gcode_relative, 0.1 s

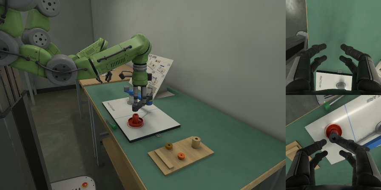R 466 -136 144, 1 6 -100, 25 97 6, 32, tips 18 -24 146, 18 24 146, -18 24 147, -18 -24 147. L 353 386 100, -1 1 -100, 95 30 0, 36, tips 18 26 146, 18 -26 146, -18 -26 147, -18 26 147. Base. Camera 254 -807 461, 30 88 -38, 95 -32 2

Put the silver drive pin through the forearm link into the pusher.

T1 G91 G1 X-3.7 Y0.2 Z1.5 A0.0 B0.0 C-3.5 S34.7
